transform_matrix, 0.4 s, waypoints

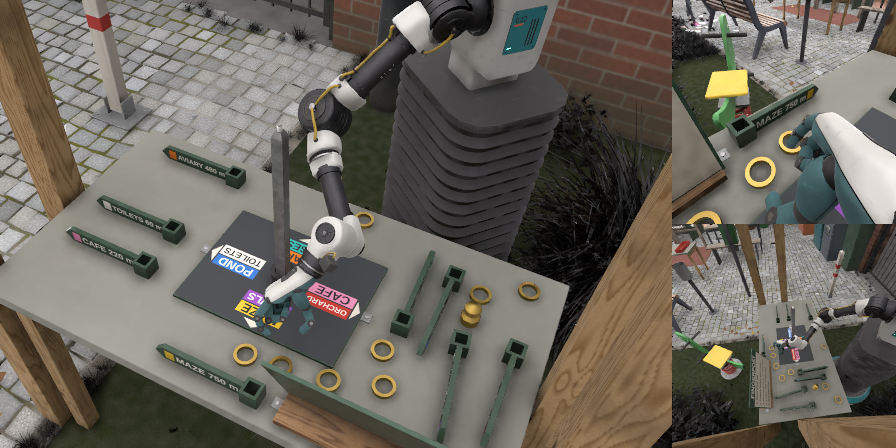R 371 -670 63, 54 -17 -83, -31 -95 0, 38, tips 15 11 114, 15 83 115, 6 44 74, -10 41 66, -21 39 59. Base. Camera 1068 -907 1187, -61 30 -73, 39 92 4
matrix: 0.787 -0.306 0.535 0.371 -0.256 -0.952 -0.168 -0.670 0.561 -0.004 -0.828 0.063; gripper: 0.038; thumb: 0.015 0.011 0.114; index: 0.015 0.083 0.115; middle: 0.006 0.044 0.074; ring: -0.010 0.041 0.066; little: -0.021 0.039 0.059
base: 0.000 0.000 0.000

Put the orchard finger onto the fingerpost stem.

matrix: 0.782 -0.327 0.531 0.368 -0.269 -0.945 -0.186 -0.680 0.563 0.003 -0.826 0.061; thumb: 0.015 0.010 0.114; index: 0.015 0.083 0.114; middle: 0.007 0.044 0.074; little: -0.022 0.039 0.058
